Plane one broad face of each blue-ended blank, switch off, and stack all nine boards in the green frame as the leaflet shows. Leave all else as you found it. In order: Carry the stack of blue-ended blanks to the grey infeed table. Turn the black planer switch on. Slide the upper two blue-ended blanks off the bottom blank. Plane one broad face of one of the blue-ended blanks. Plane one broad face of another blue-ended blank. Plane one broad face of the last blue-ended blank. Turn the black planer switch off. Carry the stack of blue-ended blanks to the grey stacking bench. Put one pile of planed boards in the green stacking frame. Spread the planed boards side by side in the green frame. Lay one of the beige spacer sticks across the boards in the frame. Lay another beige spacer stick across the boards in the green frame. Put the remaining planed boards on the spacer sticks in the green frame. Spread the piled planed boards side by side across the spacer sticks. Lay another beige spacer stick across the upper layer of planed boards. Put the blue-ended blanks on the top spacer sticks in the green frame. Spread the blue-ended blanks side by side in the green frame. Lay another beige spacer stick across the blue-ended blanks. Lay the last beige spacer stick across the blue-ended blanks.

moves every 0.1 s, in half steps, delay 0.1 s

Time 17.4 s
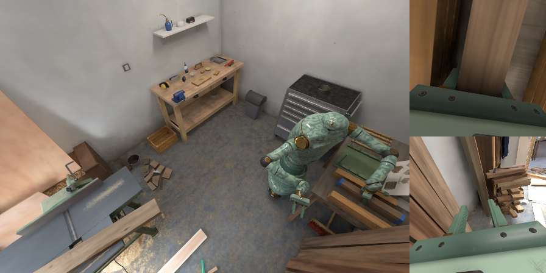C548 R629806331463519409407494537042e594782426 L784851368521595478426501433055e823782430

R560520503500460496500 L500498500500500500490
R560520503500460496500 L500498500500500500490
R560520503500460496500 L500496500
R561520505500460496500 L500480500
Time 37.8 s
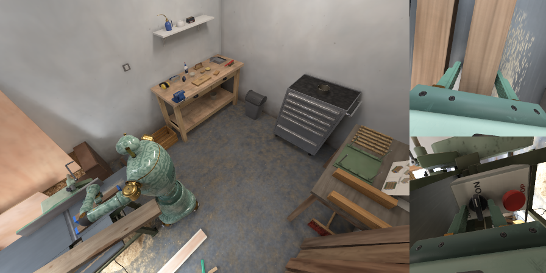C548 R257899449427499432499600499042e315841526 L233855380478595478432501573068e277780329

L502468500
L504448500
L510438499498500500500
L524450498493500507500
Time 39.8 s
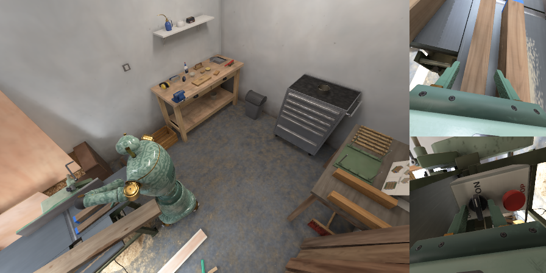C548 R257899449427499432499600499042e315841526 L262846377447568450432500573072e268764351

hold
hold
L502514502498500500500
L502528502
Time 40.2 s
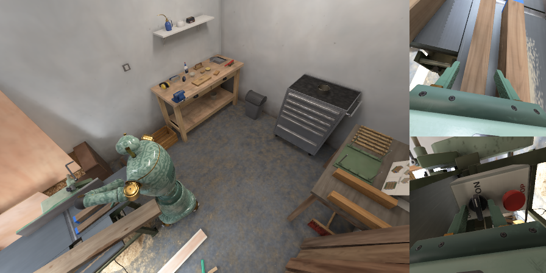C548 R257899449427499432499600499042e315841526 L262846377447568450432500573072e268764351

L500532500
L500528500
L502520500
L502512500
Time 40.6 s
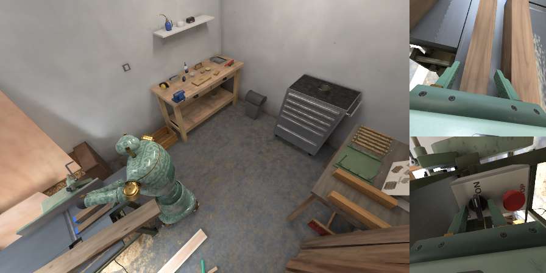C548 R257899449427499432499600499042e315841526 L262852377447567449432501573072e267769353

hold
hold
hold
L500500500500500500460
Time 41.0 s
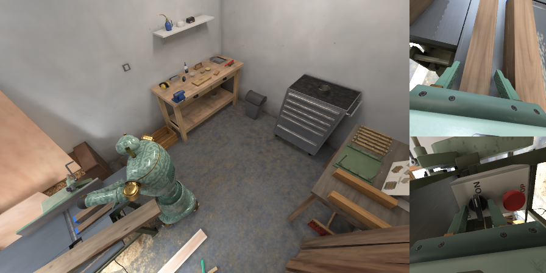C548 R257899449427499432499600499042e315841526 L262854377447567449432501573072e267770354

L500500500500500500460e502506496
L502500500500500500460e500504498
L502500500500500500490e500504498
L502500500500500500490
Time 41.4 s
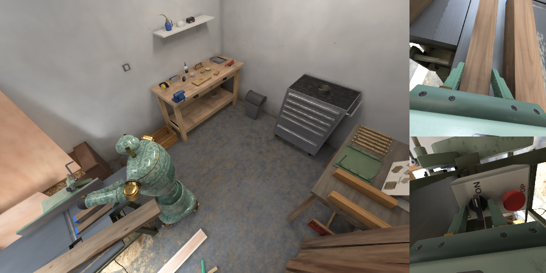C548 R257899449427499432499600499042e315841525 L262854377447567449432501573054e267771353

L500500500500500500490
hold
hold
hold
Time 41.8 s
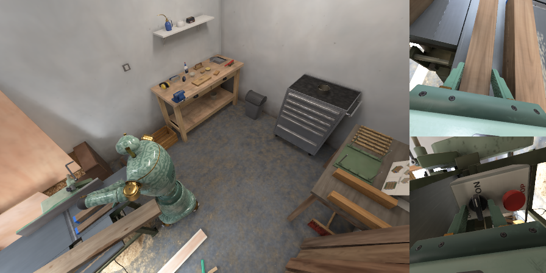C548 R257899449427499432499600499042e315841526 L262854377447567449432501573054e267771353

hold
hold
hold
hold
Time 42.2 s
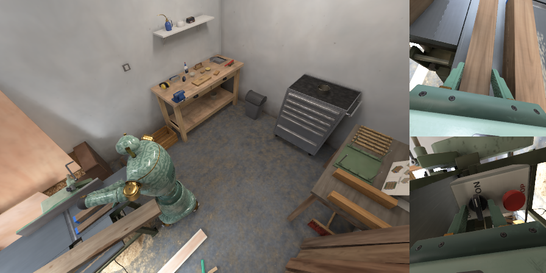C548 R257899449427499432499600499042e315841526 L262854377447567449432501573054e267771353

hold
hold
L494502495e504510482
L485504485e509518461
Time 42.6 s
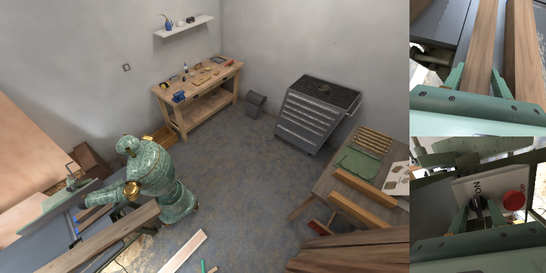C548 R257899449427499432499600499042e315841526 L262854377447567449432501573054e267771353

L474504472e517524440
L463504463e524524430
L456504458e531528423
L456502458e534528427
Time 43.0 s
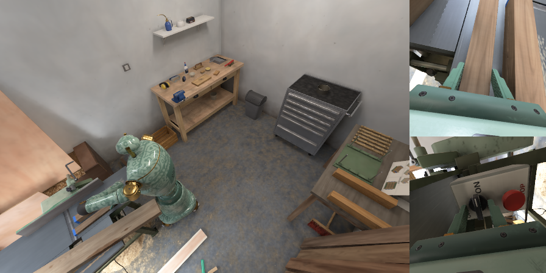C548 R257899449427499432499600499042e315841525 L256854372447568450432501574055e272777339

L454502456e533522435
R500500500 L454502454e530510447
L454502454
L454502454
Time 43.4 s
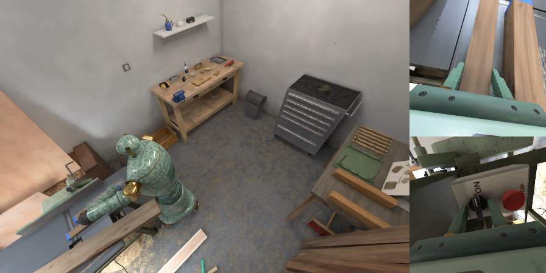C548 R257899450427499432499600499042e315841526 L249854365447569450433501574055e277779329

L454502454
L454502456
L454502456
L454504454
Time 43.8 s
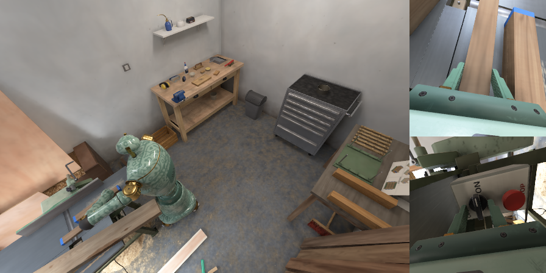C548 R257899450427499432499600499042e315841526 L240854356447569450432501574055e282779321

L454504454
L454504454
L454504454
L456504454
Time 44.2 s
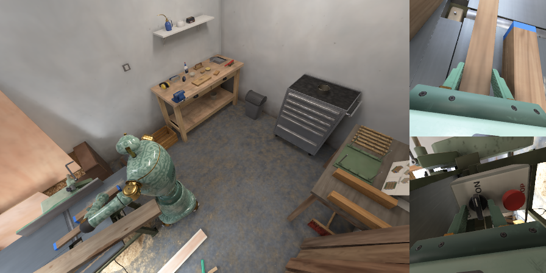C548 R257899450427499432499600499042e315841526 L231854348447568450432501574055e286779318

L456504456498498502500
L454504456
L454504456498500504500
L454504454496498504500
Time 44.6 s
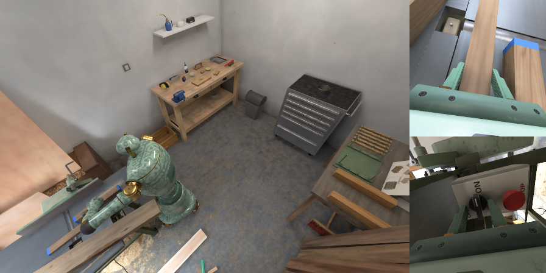C548 R257899450427499432499600499042e315841526 L222855340447568450432501574055e287779316

L454504454494498505500
L454504454494498505500e496500504
L458504455495500506500e493500507
L460504457e493504507
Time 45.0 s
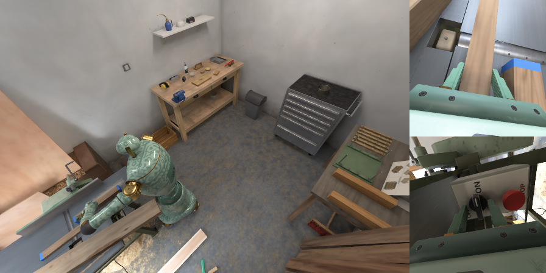C548 R257899450427499432499600499042e315841525 L215855334446567449432501574055e287779316

L465506463495498506500
L471506470
L482506481
hold
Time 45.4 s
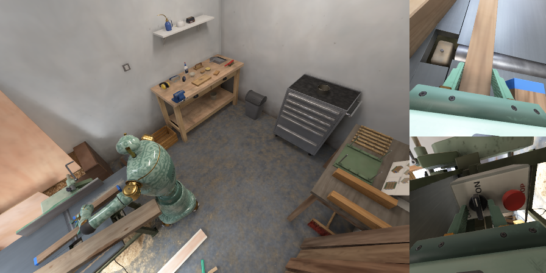C548 R257899450427499432499600499042e315841526 L208854327445565448432501573055e286779317

L495506492496500502500
hold
L500506496
hold
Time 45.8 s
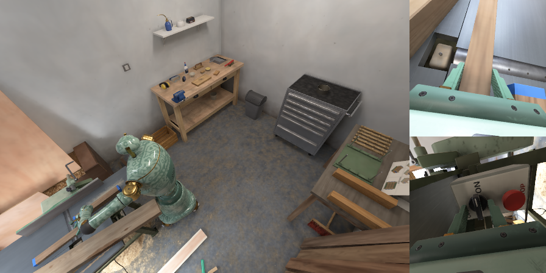C548 R257899449427499432499600499042e315841526 L207854326444564448432500573055e286779317

hold
hold
hold
hold
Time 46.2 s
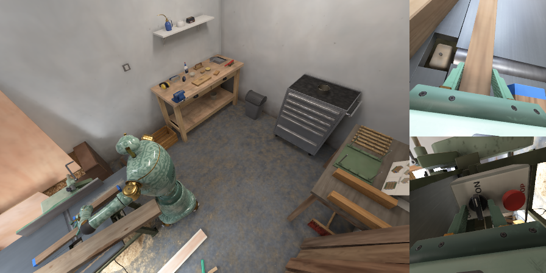C548 R257899449427499432499600499042e315841526 L207854326444564448432500573055e286779317

hold
L500504498502500496500
L500504498503500494500
L498504496505500492500
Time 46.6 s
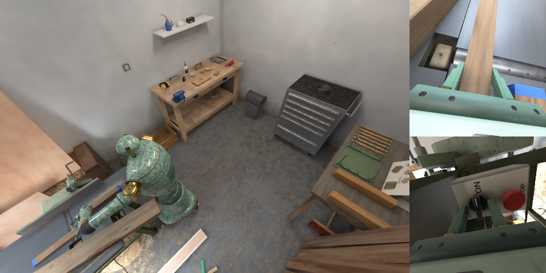C548 R257899449427499432499600499042e315841526 L207854326444565448432501573055e286779317

L495504494507500491500
L489504489
L485504483503500494500
L480504480504498496500
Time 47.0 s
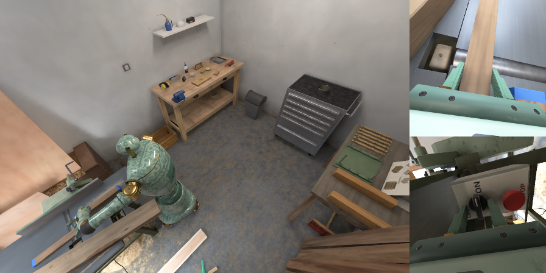C548 R257899450427499432499600499042e315841526 L206854325447568450432501574055e286778317

L478504478504498496500
L478506478504500496500
L478506478
L478506478
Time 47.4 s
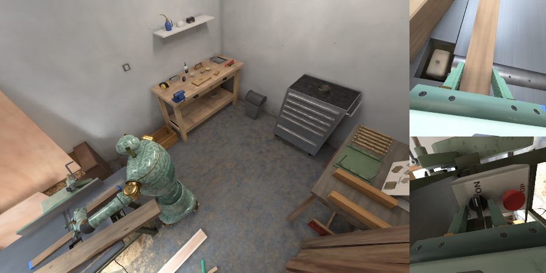C548 R257899450427499432499600499042e315841526 L202854322449571452432501574055e286778318

L478506476502498500500
L478506476
L478506476
L478506478
